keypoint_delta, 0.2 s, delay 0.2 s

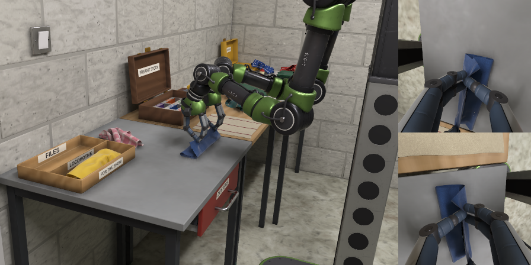R 85 515 1575, 20 98 -8, 90 -21 -39, 0, tips 0 -5 143, 12 6 144, -12 6 145. L 22 513 1427, 20 98 -7, -92 21 33, 0, tips 0 6 146, 12 -4 147, -12 -4 147. Base. Camera 1381, 2 33 94, 100 -5 0

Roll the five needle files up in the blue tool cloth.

R459508517521496490521492491t500509496i500493497m500493497 L459509516522496493521492493t500484492i500512494m500513494 B500500500
